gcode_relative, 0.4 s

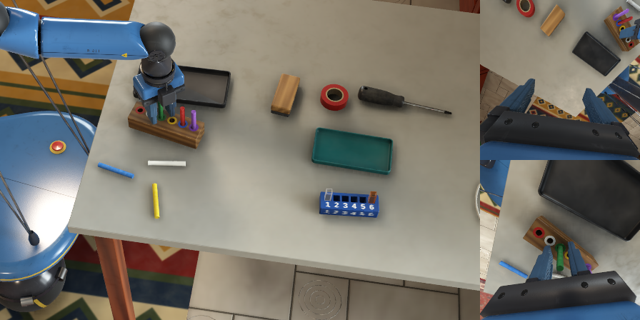R 501 -46 52, 0 0 -100, 69 73 0, 32. L 600 215 270, 2 0 -100, -84 -54 -1, 94. Camera 913 -1014 1424, -13 54 -83, 96 29 4

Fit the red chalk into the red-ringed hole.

T1 G91 G1 X0.1 Y0.0 Z2.5 A0.0 B0.0 C0.0 S33.9
T2 G91 G1 X0.0 Y-0.1 Z0.0
